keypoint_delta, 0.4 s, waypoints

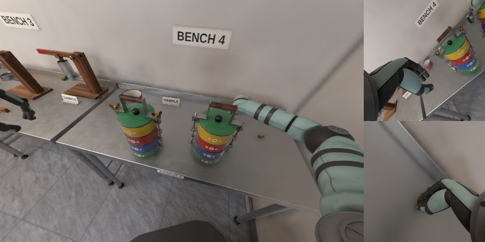R 300 511 541, 0 100 1, 28 -1 96, 7, tips 12 28 105, 18 45 106, 3 50 105. L -350 203 188, 5 98 18, -23 18 -96, 18, tips 13 -24 104, 18 -54 105, 4 -54 105. Base. Camera 523, 2 71 70, 100 -3 0

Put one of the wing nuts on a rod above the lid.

R500487499501499507497499494t501513496i500495497m501495498 L500500500500501496502499504t500500500i500500500m499500500 B500500500
